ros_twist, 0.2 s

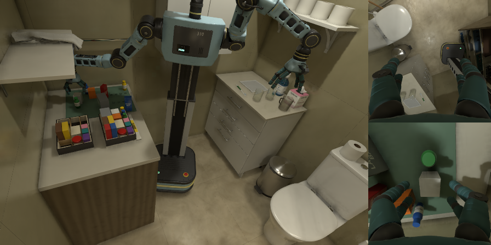R 32 -713 97, 0 0 -100, 25 -97 0, 75, tips 18 -46 131, 19 45 131, -19 45 131, -19 -45 131. L 325 464 461, 0 0 -100, 0 -100 0, 112, tips 19 66 131, 19 -66 131, -19 -66 131, -19 66 131. Base. Camera 1164 -81 863, -77 8 -64, 0 99 13

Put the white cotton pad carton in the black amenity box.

right_twist: {linear: {x: 0.000, y: 0.000, z: -0.084}, angular: {x: 0.00, y: 0.00, z: 0.00}}
right_gripper: {position: 0.065}
right_thumb: {thumb_x: 0.000, thumb_y: 0.011, thumb_z: 0.000}
right_index: {index_x: 0.000, index_y: 0.000, index_z: 0.000}
right_middle: {middle_x: 0.000, middle_y: 0.000, middle_z: 0.000}
right_ring: {ring_x: 0.000, ring_y: 0.000, ring_z: 0.000}
left_twist: {linear: {x: 0.000, y: 0.000, z: 0.000}, angular: {x: 0.00, y: 0.00, z: 0.00}}
left_gripper: {position: 0.112}
left_thumb: {thumb_x: 0.000, thumb_y: 0.000, thumb_z: 0.000}
left_index: {index_x: 0.000, index_y: 0.000, index_z: 0.000}
left_middle: {middle_x: 0.000, middle_y: 0.000, middle_z: 0.000}
left_ring: {ring_x: 0.000, ring_y: 0.000, ring_z: 0.000}
cmd_vel: {linear: {x: 0.000, y: 0.000}, angular: {z: 0.00}}
